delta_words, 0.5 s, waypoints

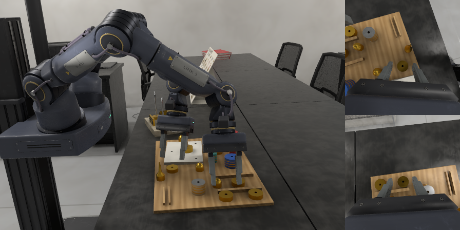R 116 419 717, -1 90 -44, -100 0 2, 54. L -24 419 886, -16 90 -41, -93 0 36, 54. Base. Camera 483, -2 31 95, 100 6 0

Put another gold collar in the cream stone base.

R right 0 tipaway 0 L left 2 down 36 away 2 B500500500
